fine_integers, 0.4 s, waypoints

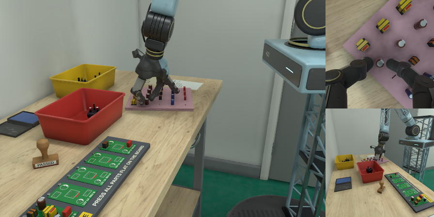R 591 -71 40, 17 -26 -95, -73 -68 5, 23, tips 0 -24 176, 30 124 157, 0 22 178, -30 122 159. Camera 507 962 431, 2 -92 -39, -100 -2 0
59081,-7067,4030,27065,-11617,3940,2308,0,-2405,17573,3034,12424,15747,0,2233,17767,-3034,12208,15937

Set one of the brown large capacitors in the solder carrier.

59047,-7071,3919,27063,-11614,3948,1414,0,-1905,17573,3034,12408,15765,0,1833,17767,-3034,12508,15651
